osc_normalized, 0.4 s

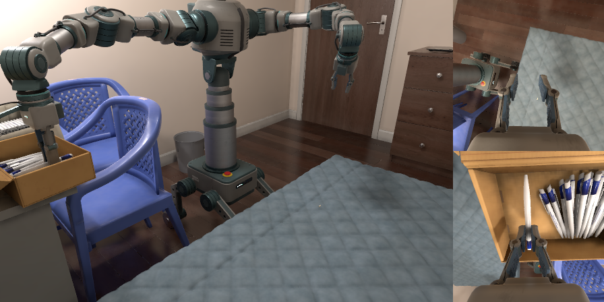R 294 -828 388, -1 1 -100, -99 -10 1, 9. L 529 142 429, -25 43 -87, 96 24 -16, 41. Base. Camera 1067 -1005 691, -65 64 -40, 71 71 -2

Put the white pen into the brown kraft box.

[0.002, 0.000, -0.221, 0.000, 0.000, 0.000, 1.00, 0.000, 0.000, 0.000, 0.000, 0.000, 0.000, 0.16, 0.000, 0.000, 0.000]
